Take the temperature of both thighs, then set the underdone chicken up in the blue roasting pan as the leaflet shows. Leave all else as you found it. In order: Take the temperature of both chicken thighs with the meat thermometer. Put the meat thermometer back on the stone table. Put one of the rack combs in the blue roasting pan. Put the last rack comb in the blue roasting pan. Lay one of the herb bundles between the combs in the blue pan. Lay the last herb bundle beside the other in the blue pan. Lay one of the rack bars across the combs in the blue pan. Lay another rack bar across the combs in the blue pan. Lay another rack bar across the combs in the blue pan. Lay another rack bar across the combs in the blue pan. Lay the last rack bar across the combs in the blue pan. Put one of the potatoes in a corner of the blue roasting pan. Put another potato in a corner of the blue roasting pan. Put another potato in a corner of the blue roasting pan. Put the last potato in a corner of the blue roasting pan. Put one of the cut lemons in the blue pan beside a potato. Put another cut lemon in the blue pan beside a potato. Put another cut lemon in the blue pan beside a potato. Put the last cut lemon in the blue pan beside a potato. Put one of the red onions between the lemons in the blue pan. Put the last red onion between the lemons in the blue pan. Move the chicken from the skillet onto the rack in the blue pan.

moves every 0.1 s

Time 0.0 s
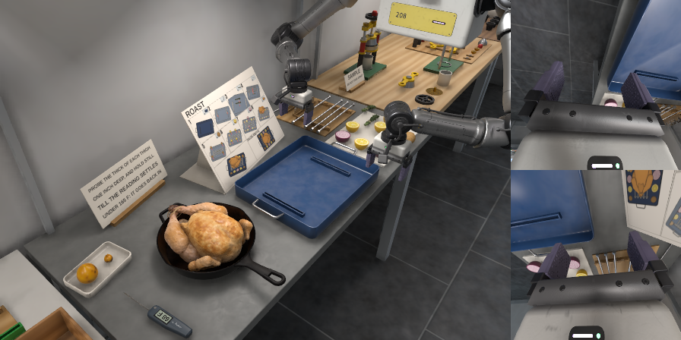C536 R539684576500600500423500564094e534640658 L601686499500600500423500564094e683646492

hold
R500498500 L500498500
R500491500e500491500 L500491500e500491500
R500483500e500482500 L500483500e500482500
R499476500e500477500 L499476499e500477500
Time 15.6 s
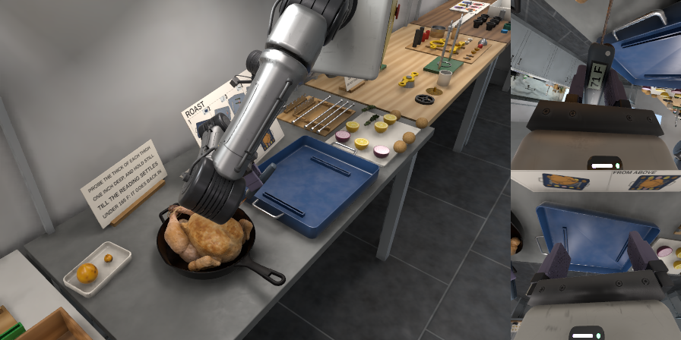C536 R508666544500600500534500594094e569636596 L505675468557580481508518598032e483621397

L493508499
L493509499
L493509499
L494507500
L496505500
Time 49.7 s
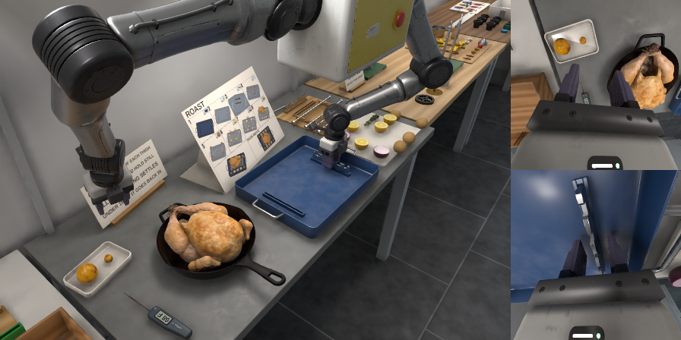C536 R569713546500600500565500576036e641629558 L417664436482595525581500558050e446552384

hold
R500490500e502496505
R500471500e508491509
R499462510500496500500
R498469526500490500500
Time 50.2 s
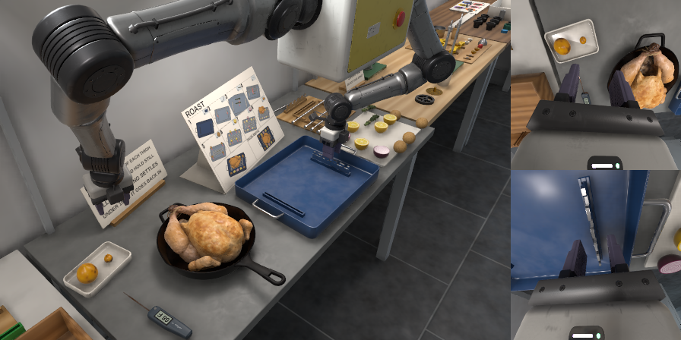C536 R569702548500600500562500578036e643626562 L417664436482595525581500558050e446552384

R495480542500484500500
R493489552500481500500
R493494554500479500500
R494496555500478500500
R494496556500478500500
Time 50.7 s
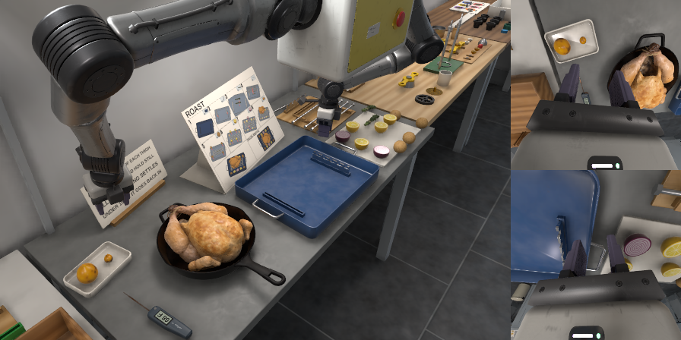C536 R566697575500600500531500595036e640618583 L417664436482595525581500558050e446552384

R494495556500479500500
R494495555500479500500
R494496555500478500500
R493496555500478500500
R493496555500478500500
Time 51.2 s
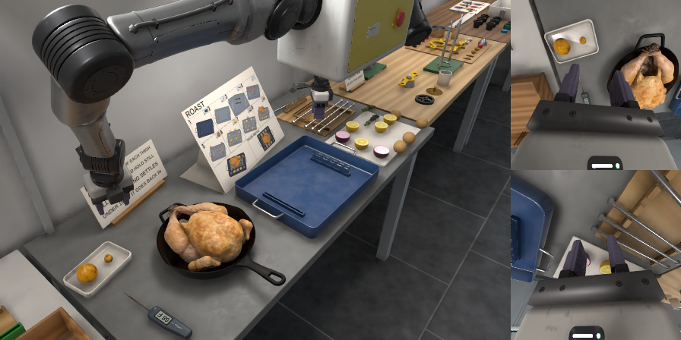C536 R562695604500600500492500600036e634609600 L417664436482595525581500558050e446552384

R494495555500478500500
R494495555500478500500
R493495555501479500500
R493496555501479500500
R494496554500478500500
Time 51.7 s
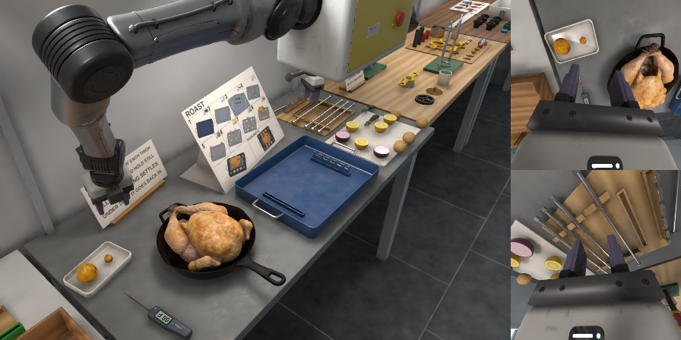C536 R559693633500600500455500589036e626605609 L417664436482595525581501558050e446552384

R494496555500478500500
R494496555500478500500
R493496555500478500500
R494496548501480500500
R495496536501485500500
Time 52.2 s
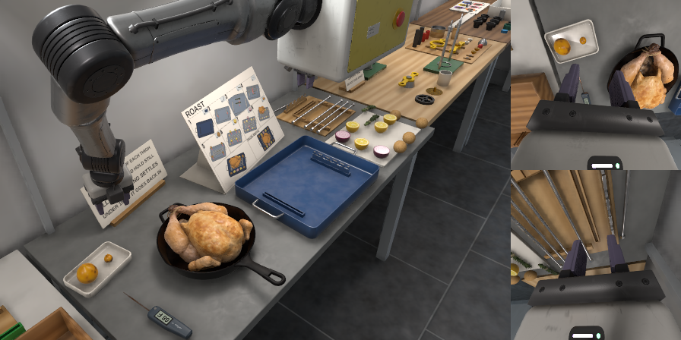C536 R556690660500600500426500567036e613605615 L417664436482595525581501558050e446552384

R498498522501490500500
R499500512
R500501505500498500500
hold
hold
hold
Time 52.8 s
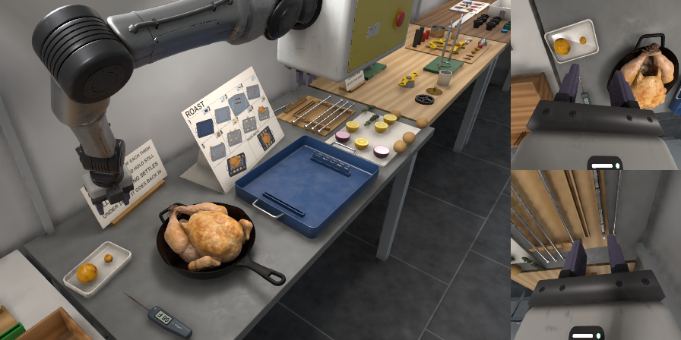C536 R555690665500600500421500562036e608605616 L417664436482595525581500558050e446552384

R490515494501500500488
R481530489
R478538486
R484534490
R492529496
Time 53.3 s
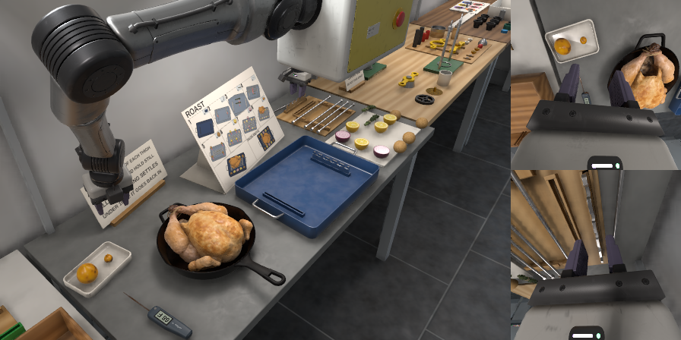C536 R548702661500600500421500562031e597613612 L417664436482595525581501558050e446552384

R497523499
R499517499
R500511500
R500506500
hold
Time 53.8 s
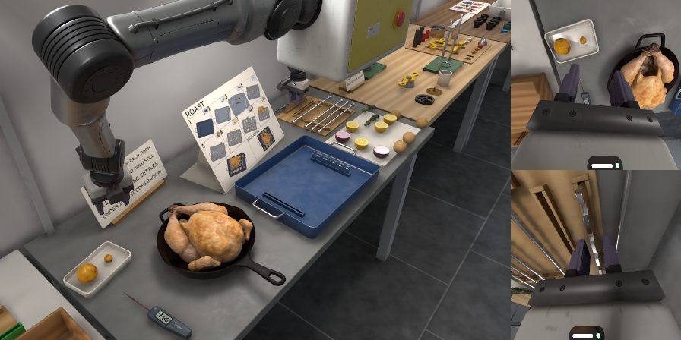C536 R547712660500600500421500562024e589617609 L417664436482595525581501558050e446552384

hold
hold
R501500500500500499476
hold
hold
hold
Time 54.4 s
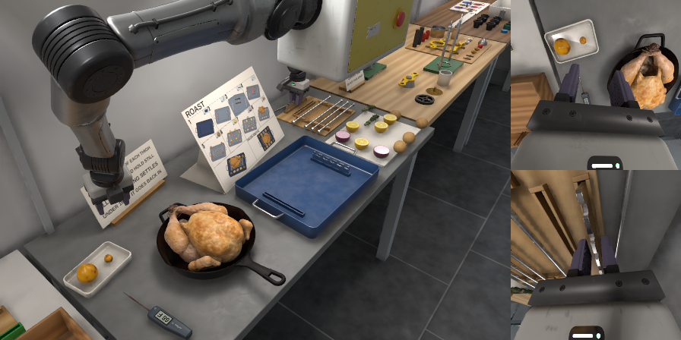C536 R547712660501600500421500562015e589617609 L417664436482595525581500558050e446552384

hold
hold
hold
hold
R499492500
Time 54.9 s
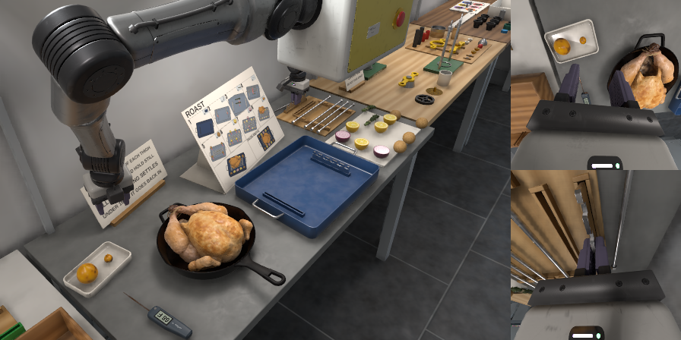C536 R547712660501600500421500562005e589617609 L417664436482595525581500558050e446552384

R499479500
R500466498500498500500
R500456491499497500500
R500462476499494500500
R498479459499490500500
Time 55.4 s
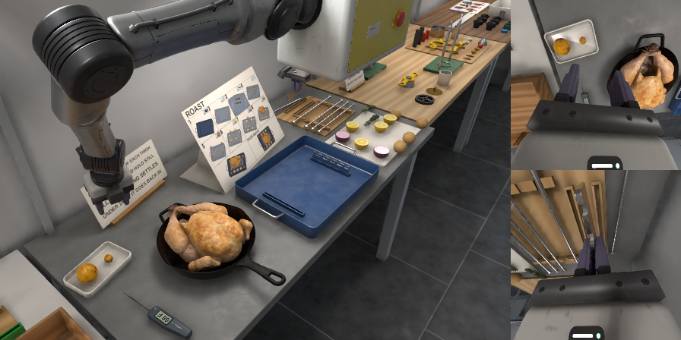C536 R547695653501600501418500557005e605610614 L417664436482595525581500558050e446552384

R498495447499487500500
R497500443499486500500
R497499445500486501500
R497500445500486500500
R497500444499486500500
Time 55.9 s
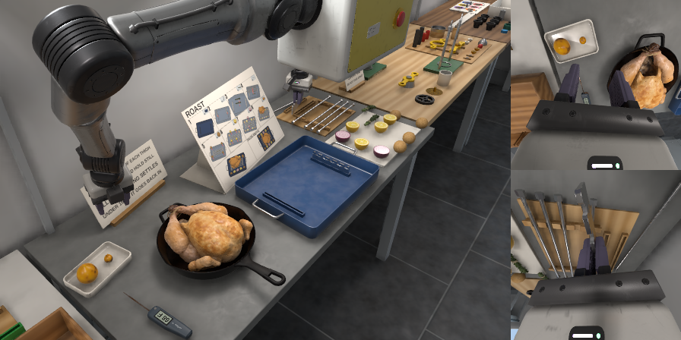C536 R546694624501600501406500534005e615609611 L417664436482595525581500558050e446552384

R497500445499486500500
R497499446500486500500
R497500445500486500500
R496500445499486500500
R495500445499486500500
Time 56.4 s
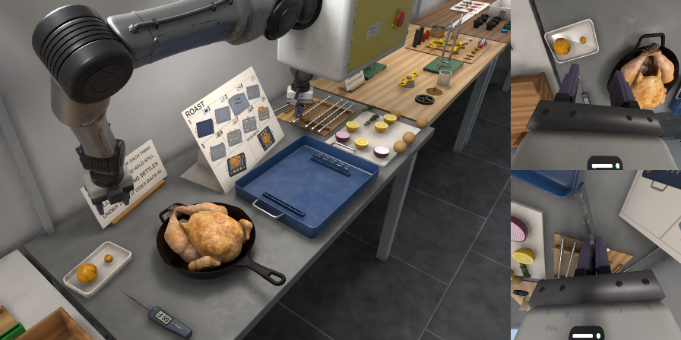C536 R544694598500600500401500512005e617613606 L417664436482595525581501558050e446552384

R493500446500486500500
R491500445500485500500
R489500446500485500500
R487499446499486500500
R486499447499486500500
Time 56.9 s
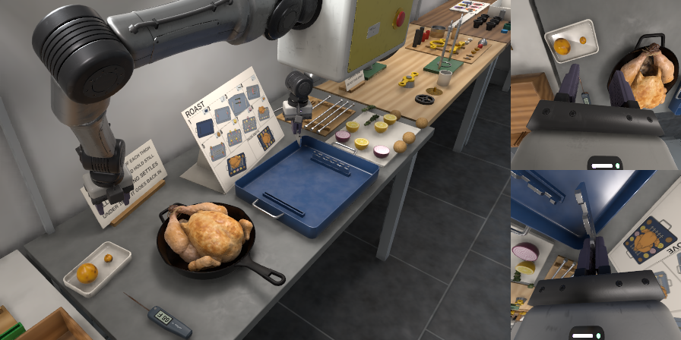C536 R539694567500600500401500483005e611622599 L417664436482595525581501558050e446552384

R484500447500486500500
R482500449500486500500
R480499449500486500500
R479499450500486500500
R478500449499486500500
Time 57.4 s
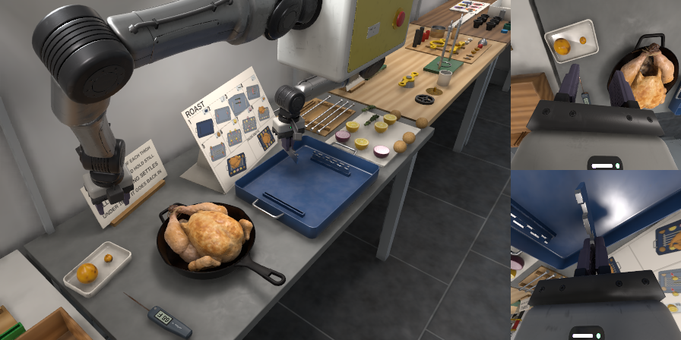C536 R529694540500600500409501459005e596634588 L417664436482595525581501558050e446552384

R478500449499486500500
R478499449500486500500
R478499449500486500500
R479499449500486500500
R479499450500486500500
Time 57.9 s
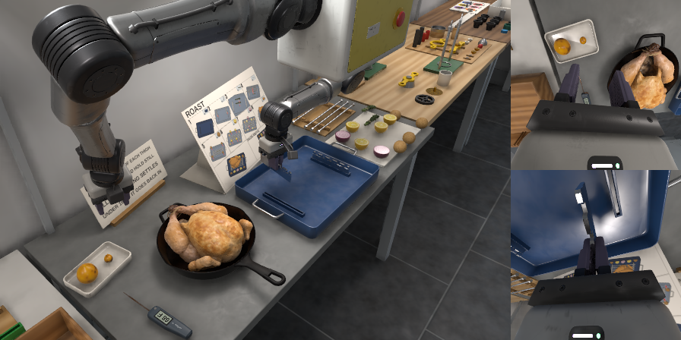C536 R518695514501600500422501437005e577641573 L417664436482595525581501558050e446552384

R479499449499486500500
R481499455499488500500
R485499466500491500500
R491499480500494501500
R496499490
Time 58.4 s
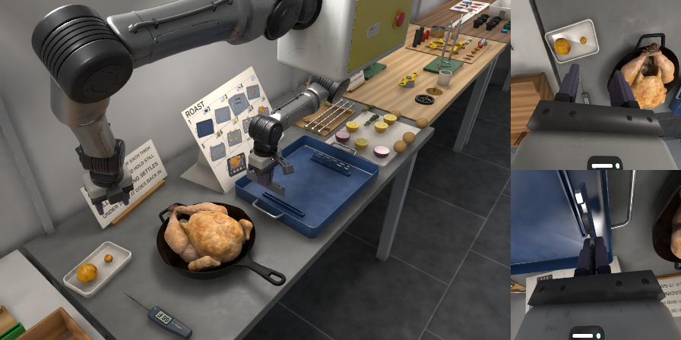C536 R510694496500600500434500425005e563642558 L417664436482595525581501558050e446552384

hold
R500500499
hold
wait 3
R513505500
R527510500
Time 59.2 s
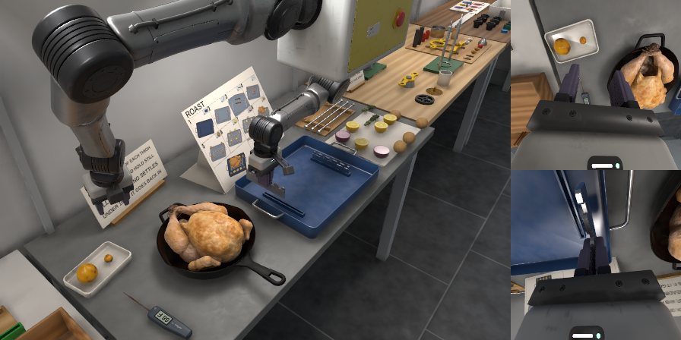C536 R510695495500600500434500425005e564642558 L417664436482595525581500558050e446552384

R536514499500499499500
R532515499
R520518499
R511520500
R504517500
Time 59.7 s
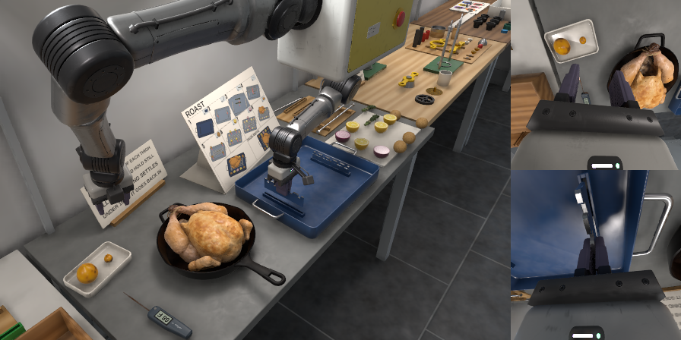C536 R525704495501600500435500424005e573644559 L417664436482595525581500558050e446552384

R501512500
R500506499
R500502500
hold
hold
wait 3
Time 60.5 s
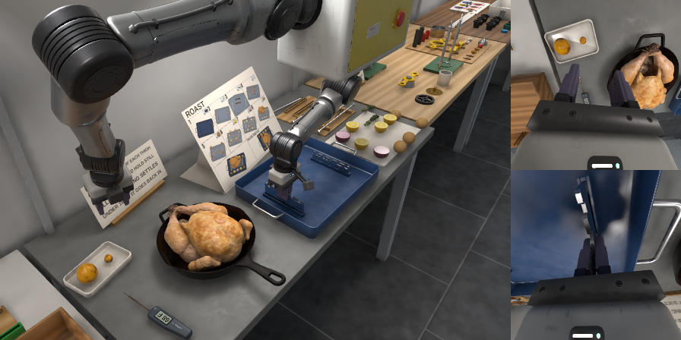C536 R525708495501600500435500424005e573644559 L417664436482595525581500558050e446552384

R500502500
R500504501
R500506501
R500507501
R500508500
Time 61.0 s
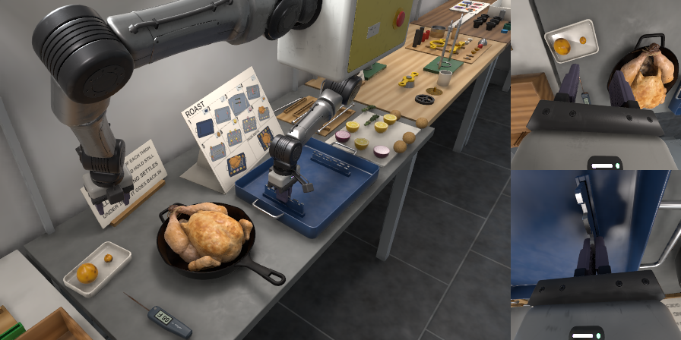C536 R525711495501600500435500424005e573644558 L417664436482595525581501558050e446552384

R500507500
R500505500
R500503500
R500502500
R500501500500500500500
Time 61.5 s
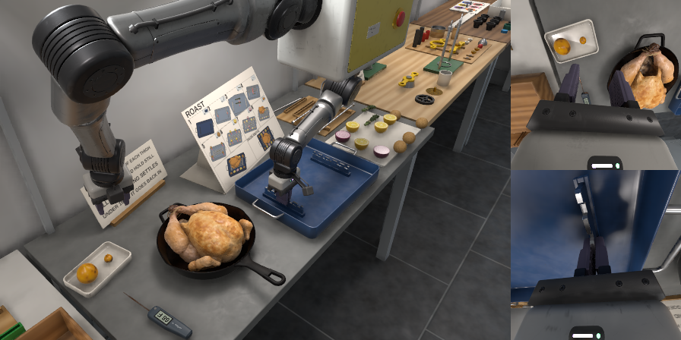C536 R525713495500600501435500424005e573644557 L417664436482595525581500558050e446552384

hold
hold
R500501500500500499531
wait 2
R500501500499500500500
hold
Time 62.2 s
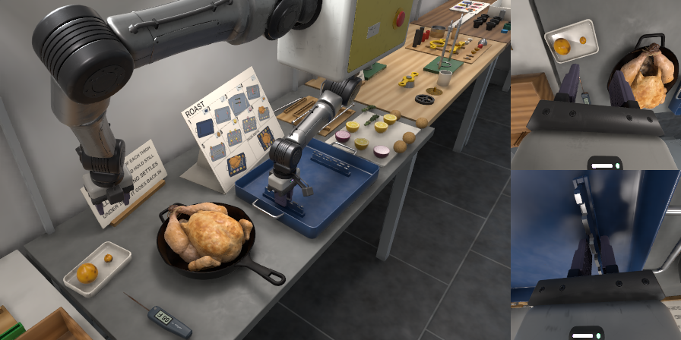C536 R525713495500600501435501424022e573644557 L417664436482595525581500558050e446552384

hold
hold
hold
R500489500
R500470500
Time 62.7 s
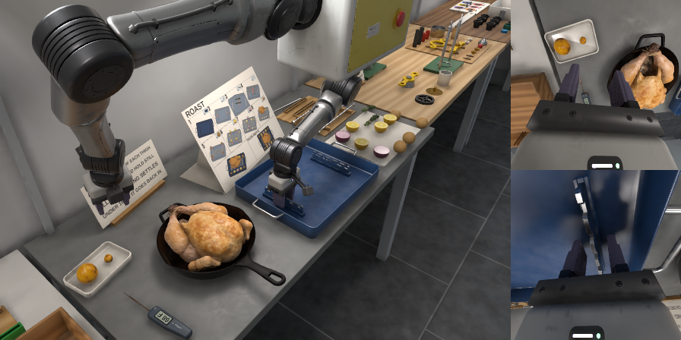C536 R525712495500600500435500424036e573644558 L417664436482595525581500558050e446552384

R506462509500502500500
R516469523500507500500
R526482537500510499500
R531491544500512499500
R533495547500513500500
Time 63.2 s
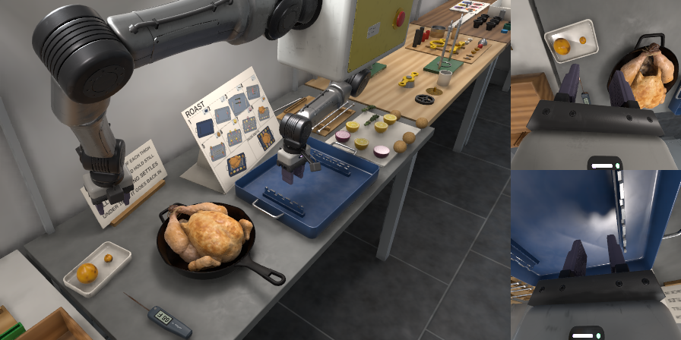C536 R534698508500600500426500433036e584642571 L417664436482595525581500558050e446552384

R533496547501514500500
R534497547501514500500
R533497547500514500500
R533497547500513500500
R533496547500513500500
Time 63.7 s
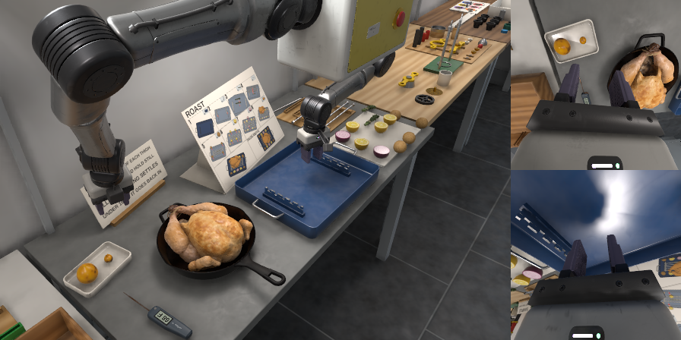C536 R551696533500600500412500453036e607631589 L417664436482595525581500558050e446552384

R533496547500513500500
R533496547500514500500
R533497547500513500500
R533497546500513500500
R533496547501513500500
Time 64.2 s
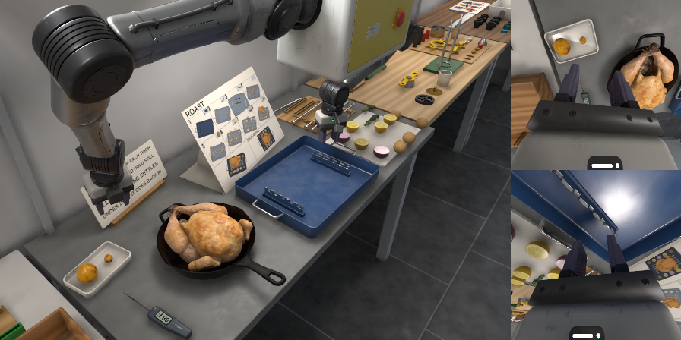C536 R568694557500600500403500475036e627612602 L417664436482595525581500558050e446552384

R533496547500513499500
R532496547500513500500
R532496547500514500500
R533496546500514500500
R533497546500513500500
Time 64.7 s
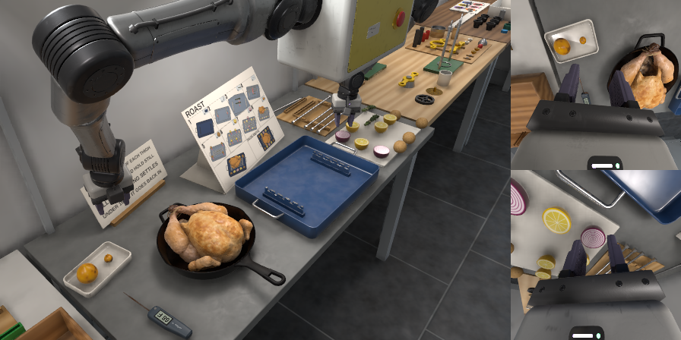C536 R585692582500600500400500500036e639591609 L417664436482595525581500558050e446552384

R533497547500513500500
R533496547500513500500
R533495547501513500500
R532496547501513500500
R532496546500513500500
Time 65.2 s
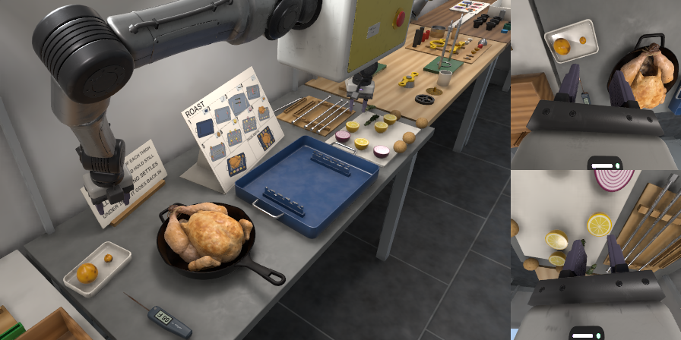C536 R602690606500600500403500523036e645574612 L417664436482595525581500558050e446552384

R533496547500513500500
R533496547500514500500
R533496547500514500500
R532496546500513500500
R533496546500513499500
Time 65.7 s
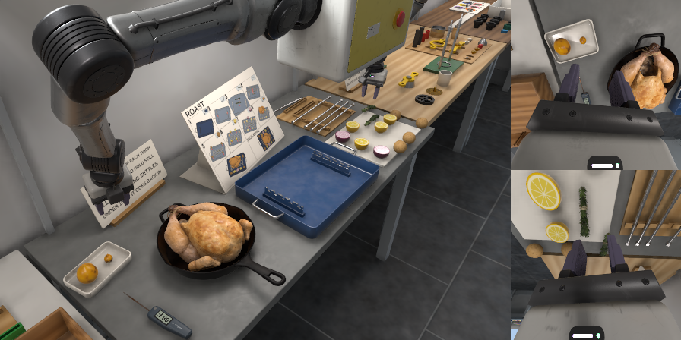C536 R619688631500600500411500546036e646567612 L417664436482595525581500558050e446552384

R533496546500513499500
R532496547500513500500
R528497541500512500500
R521498531500509500500
R514499518500506500500
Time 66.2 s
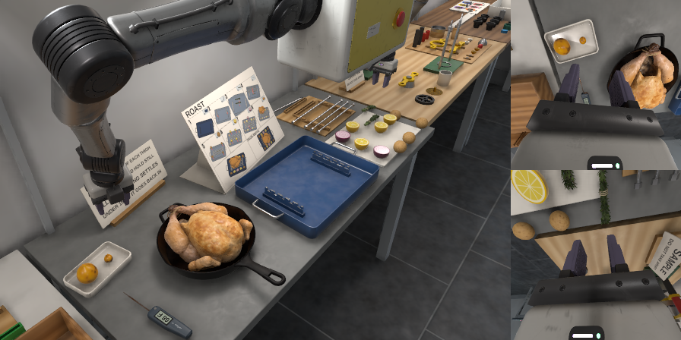C536 R634686653500600500423500564036e645569613 L417664436482595525581500558050e446552384

R507499509
R503500504
hold
hold
hold
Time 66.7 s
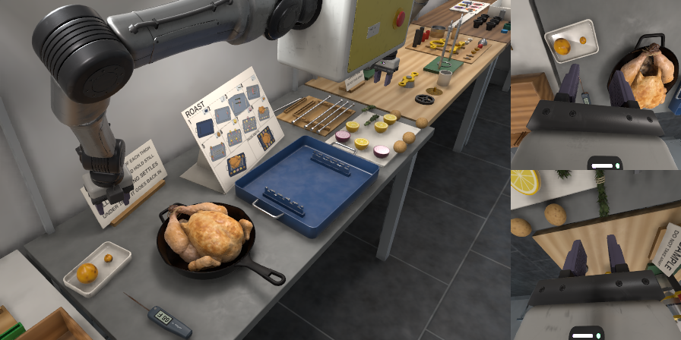C536 R636686655500600500425500566036e645571613 L417664436482595525581501558050e446552384

R493515497497501503500
R485531495494501506500
R480541493491501508500
R481540494492501507500
R485535495494501506500
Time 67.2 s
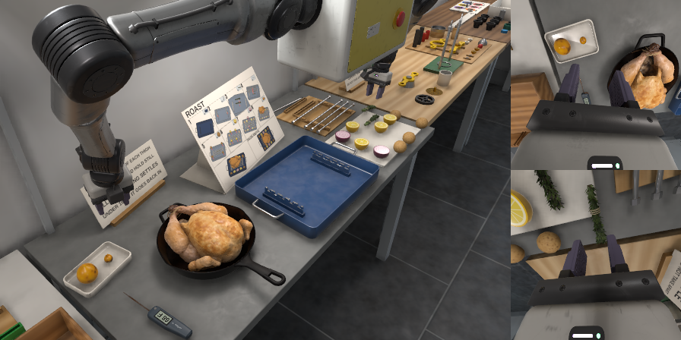C536 R630701653491599489426500567036e639588611 L417664436482595525581501558050e446552384

R488531495496501504500
R492526496498500502500
R495521497
R498514498500500500500
R500510499
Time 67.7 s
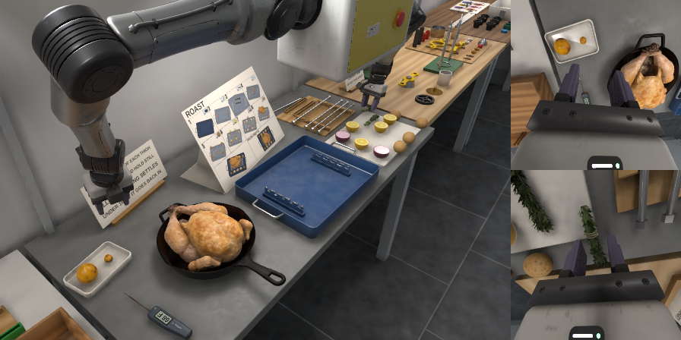C536 R626714651486598485426500567036e630603607 L417664436482595525581501558050e446552384

R500505500
R500502500
hold
hold
R500500499500500500497
hold
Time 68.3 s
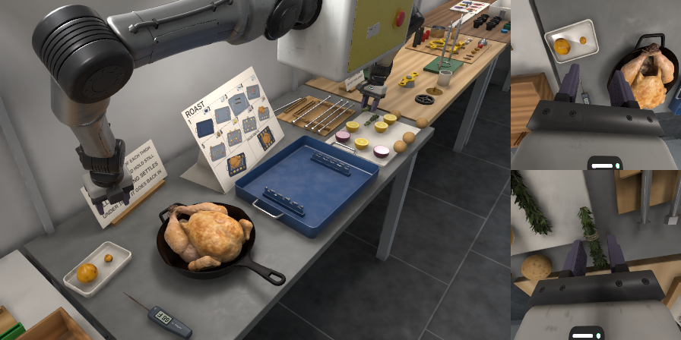C536 R626715651487598485426500567036e629605607 L417664436482595525581500558050e446552384

R500500500
hold
R500500500500500500497
R500500500
R500500500500500500497
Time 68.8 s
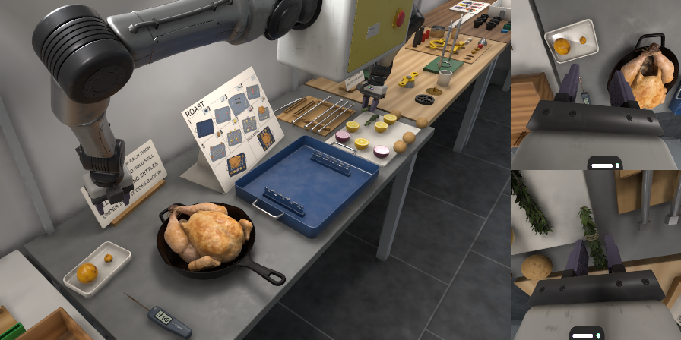C536 R626715651487598485426500567030e629605607 L417664436482595525581500558050e446552384

hold
R500500500500500500497
hold
R500500500500500500497
hold
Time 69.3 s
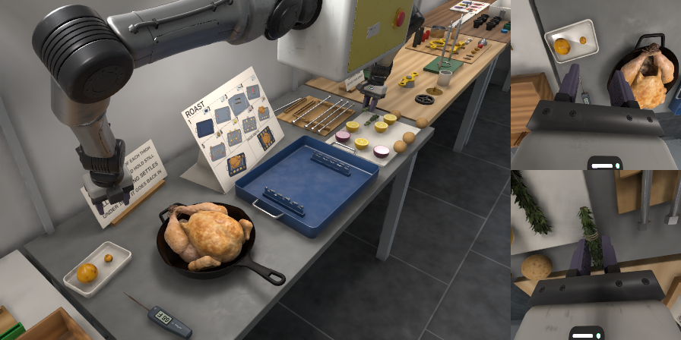C536 R626715651487598486426500567020e629605607 L417664436482595525581500558050e446552384

R500500500500500500497
hold
R500497500
R501482502e513476509
R501465501
R496458493
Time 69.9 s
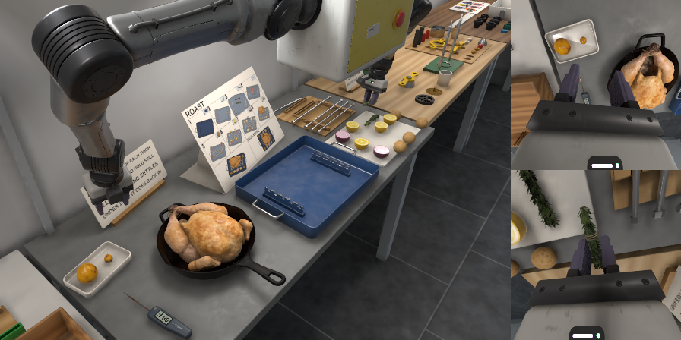C536 R626705651487598486426500567019e634596610 L417664436482595525581500558050e446552384

R486463479501500499500
R476478465
R470492457501500499500
R467500454501500499500
R466500453501499499500
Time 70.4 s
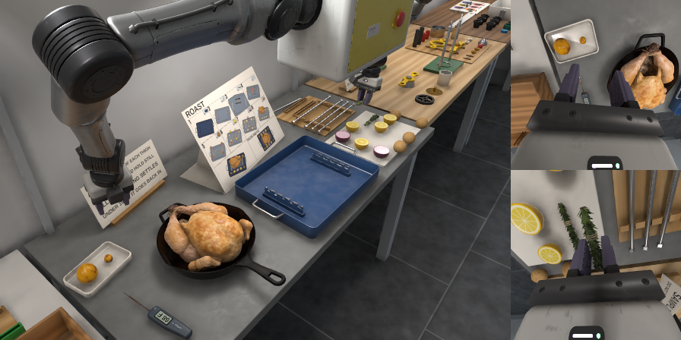C536 R614698634489599488426500567019e642578613 L417664436482595525581500558050e446552384

R467500454501499499500
R468500454501500499500
R468501454501500499500
R468500454502500499500
R468500454502500499500
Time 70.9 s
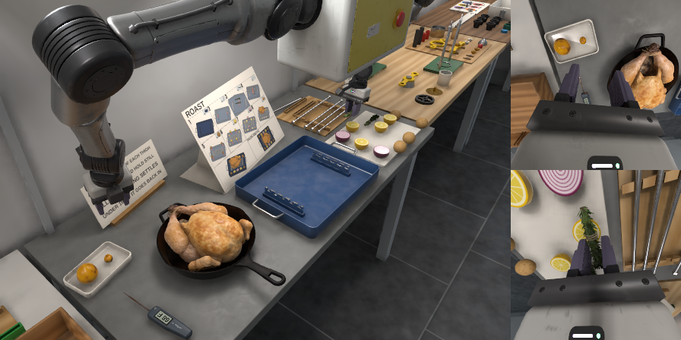C536 R595698607491599491425500566019e641581612 L417664436482595525581501558050e446552384

R467500454502500499500
R468501454501500498500
R468501454501500498500
R468501454501500499500
R468500454502500499500e485532491
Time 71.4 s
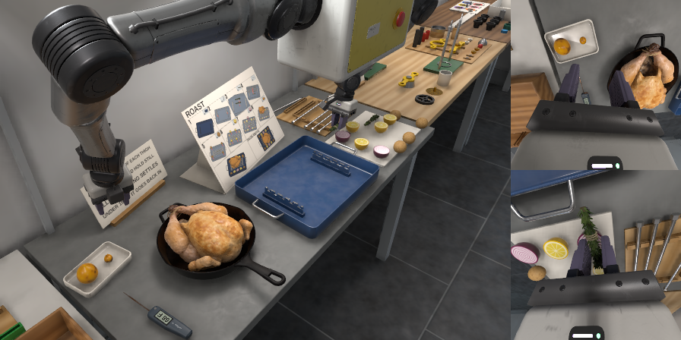C536 R579698583494600493425500566019e638594608 L417664436482595525581501558050e446552384

R468500454502500499500
R467500455502499499500
R468501453501499498500
R468501453501500498500
R467500454501500498500
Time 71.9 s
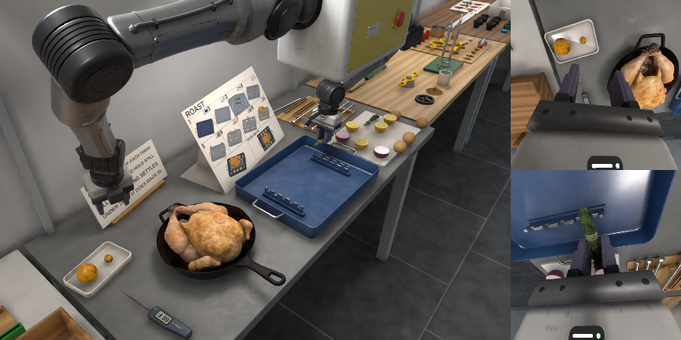C536 R562698559497600496425500566019e627614600 L417664436482595525581501558050e446552384

R468500454502500499500
R468500454502499499500
R468501454
R468501455501500498500
R470504456502500498500
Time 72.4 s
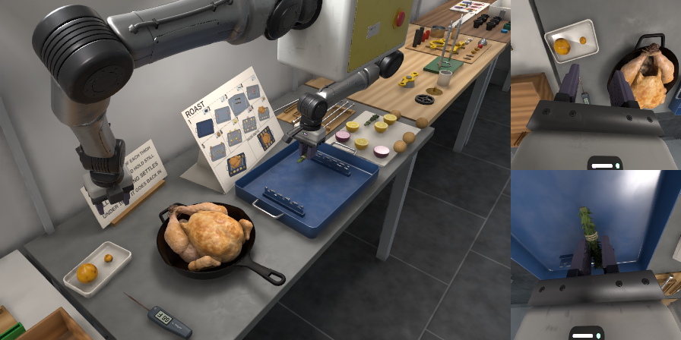C536 R545698535500600499424500565019e611632585 L417664436482595525581501558050e446552384

R477518466
R485532479
R494538492e486508487
R499535498
R500525500500500500500
